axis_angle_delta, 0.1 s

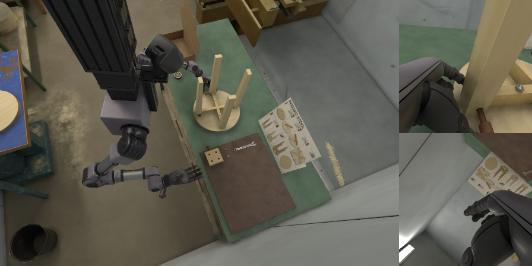R 310 -284 1244, 53 17 83, 81 18 -56, 96, tips 15 -12 123, 26 105 124, 5 106 125, -16 106 122, -40 102 103. L 408 447 912, 20 -68 -71, -93 -35 8, 63, tips 15 6 125, 25 -99 126, 5 -44 74, -11 -40 66, -27 -38 59. Base. Camera 299 -563 2409, 3 40 -92, 100 5 5

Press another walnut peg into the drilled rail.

right position: 0.0 0.0 0.0; thumb: 0.0 0.0 0.0; ring: 0.0 0.0 0.0
left position: 0.3 -1.0 -0.3; rotation: 0.22 -0.17 0.96 0.1; gripper: 6.3; thumb: 0.0 0.0 0.0; index: 0.0 0.0 0.0; middle: 0.0 0.0 0.0; ring: 0.0 0.0 0.0; little: 0.0 0.0 0.0
base: 0.0 0.0 0.0
